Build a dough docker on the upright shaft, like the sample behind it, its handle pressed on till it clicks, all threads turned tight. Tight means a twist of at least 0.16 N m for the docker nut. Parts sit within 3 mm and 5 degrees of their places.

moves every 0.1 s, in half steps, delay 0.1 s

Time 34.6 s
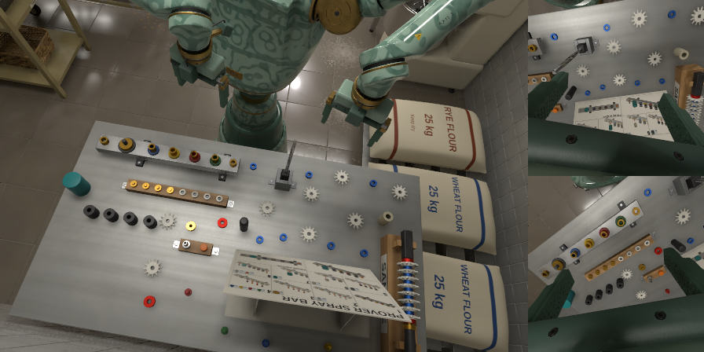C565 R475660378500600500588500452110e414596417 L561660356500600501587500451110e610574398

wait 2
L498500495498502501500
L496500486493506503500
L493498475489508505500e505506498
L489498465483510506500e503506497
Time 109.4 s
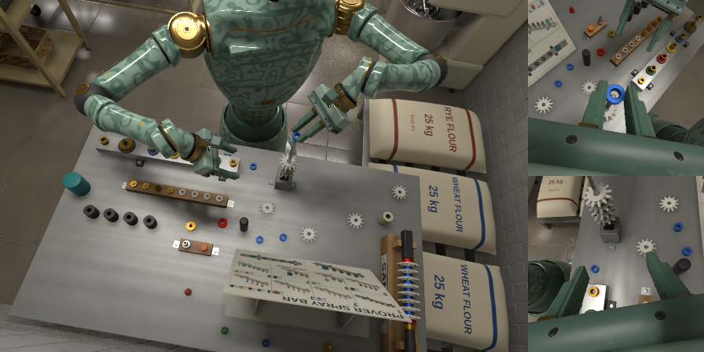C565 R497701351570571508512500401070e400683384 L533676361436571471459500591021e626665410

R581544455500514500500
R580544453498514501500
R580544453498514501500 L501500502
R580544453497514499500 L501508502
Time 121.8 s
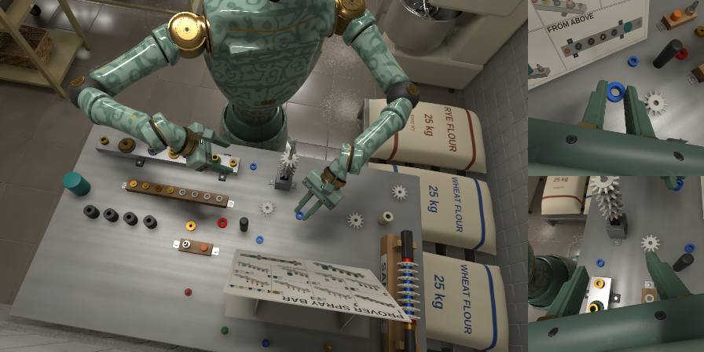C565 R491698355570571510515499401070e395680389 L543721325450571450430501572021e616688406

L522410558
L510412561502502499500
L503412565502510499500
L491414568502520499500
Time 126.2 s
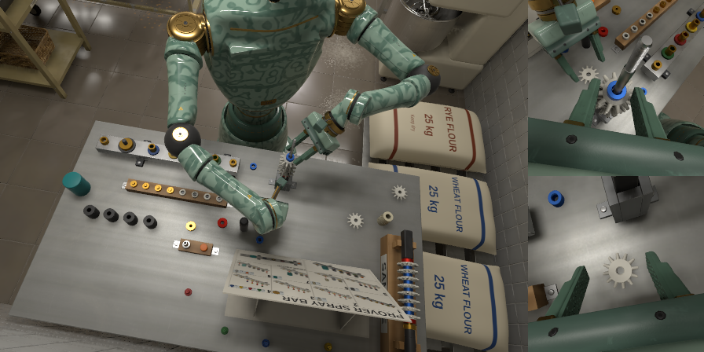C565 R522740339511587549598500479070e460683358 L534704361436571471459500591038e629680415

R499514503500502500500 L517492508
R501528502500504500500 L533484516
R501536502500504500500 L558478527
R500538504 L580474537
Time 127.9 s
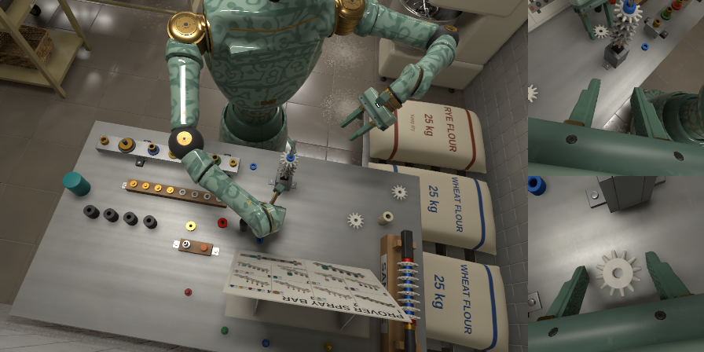C565 R522751339512587549597500477070e462689359 L573698379436571471459500591038e650676451

R498498501500500500490
R500488500500500500490
R501468502500500500490
R503440501500508500500
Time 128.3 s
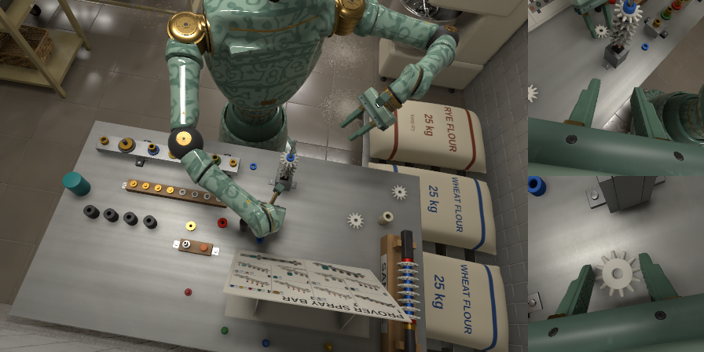C565 R522750339512587549597500476055e461689359 L573698379436571471459500591038e650676451

R504414498500518500500
R506400499500526500500e465468496
R506398499500534500500
R505400506502538499500
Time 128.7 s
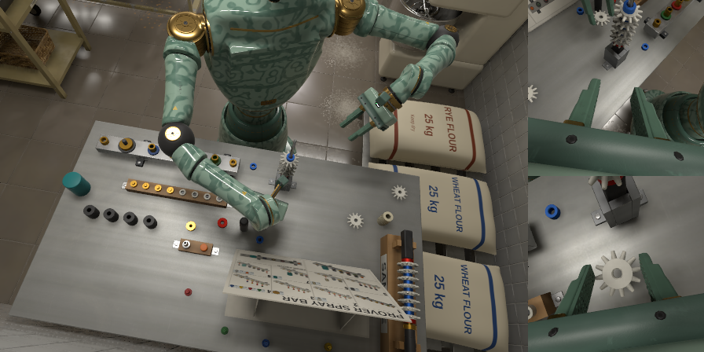C565 R523733339518587546594500465055e456682358 L573697379436571471459500591038e650676451

R500402515502538499500
R494404525500536500500
R489406534500538500500
R486406541502538499500
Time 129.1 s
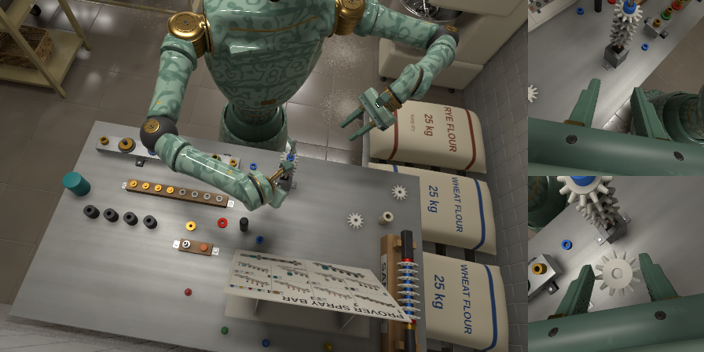C565 R523712342530587539580499440055e445676358 L573698379436571471459500591038e650676451

R483406545502538499500
R484410547502536499500e463488510
R487418545502536499500
R493428538500538500500
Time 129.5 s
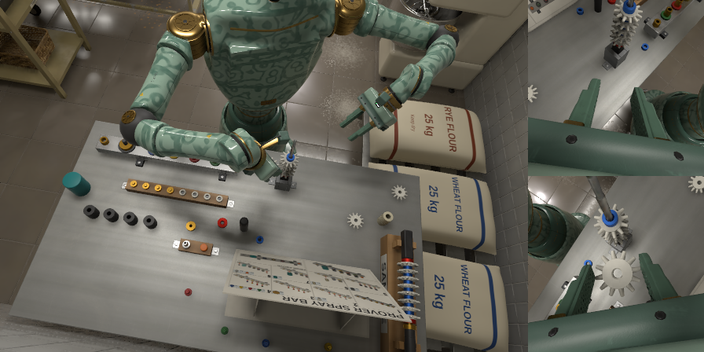C565 R519692351540587529559499420055e435673360 L573697379436571471459500591038e650676452

R499438531500538500500
R506450524502538499500
R516462517502536499500
R520474511500532500500
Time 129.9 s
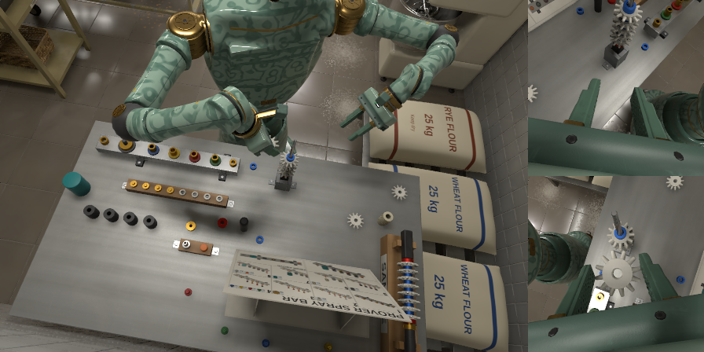C565 R518678358547587516534499406055e432669361 L573698379436571471459500591038e650676452

R520486504500524500500
R513494501500514500500
hold
hold
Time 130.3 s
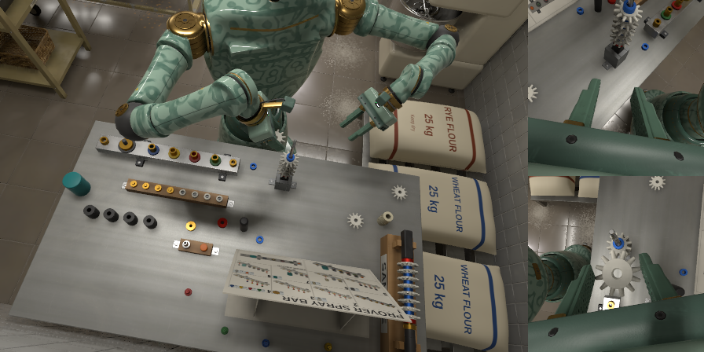C565 R522675359549587508516500401055e435667360 L573698379436571471459500591038e650676451

hold
hold
hold
R498500501
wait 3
R520502504
R543502509
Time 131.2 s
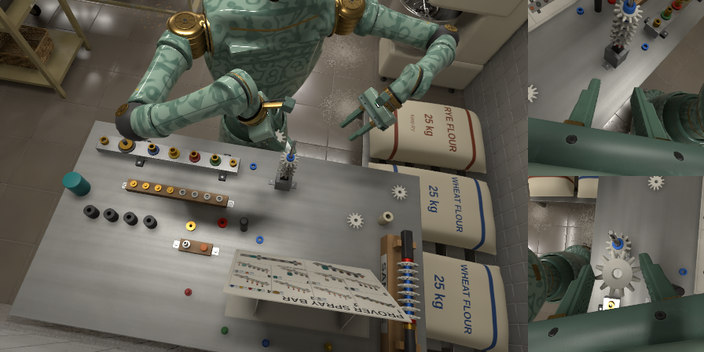C565 R522675359549587508516500401055e435667360 L573698379436571471459500591038e650676452

R560504511
R562506512
R543512507
R518520505
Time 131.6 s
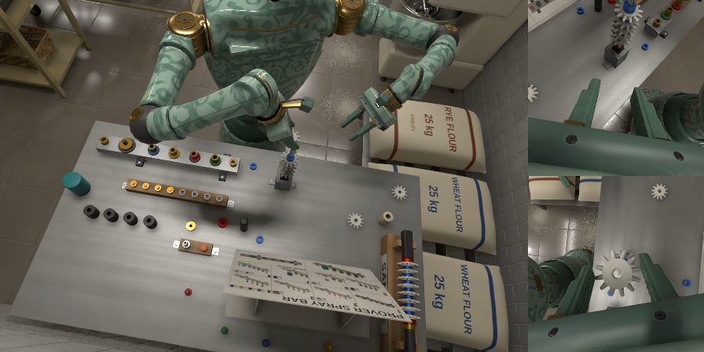C565 R534676361549587508516500401055e445667358 L573698379436571471459500591038e650676451

R502534504
R498548501
R498572501
R499590503e485564507
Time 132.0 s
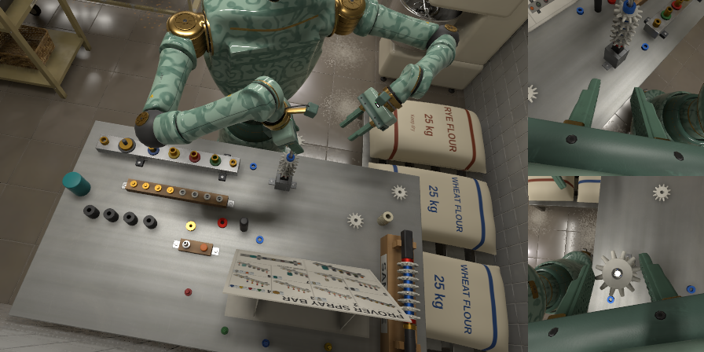C565 R536683361549587508516500401055e445671358 L573697379436571471459500591038e650676451

R498580501
R498556501
R499528503
hold
